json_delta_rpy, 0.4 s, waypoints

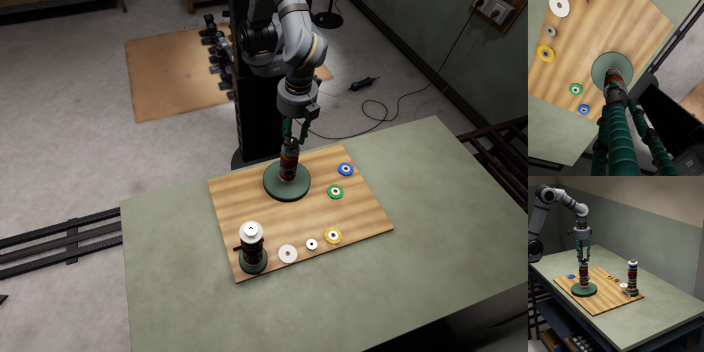R 493 -103 241, 1 0 -100, -25 -97 0, 45. Base. Camera 1012 -372 914, -53 19 -83, 33 94 0

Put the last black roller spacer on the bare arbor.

{"arm": {"position": {"x": 0.5, "y": -0.2, "z": -5.4}, "grip": 0.30}}
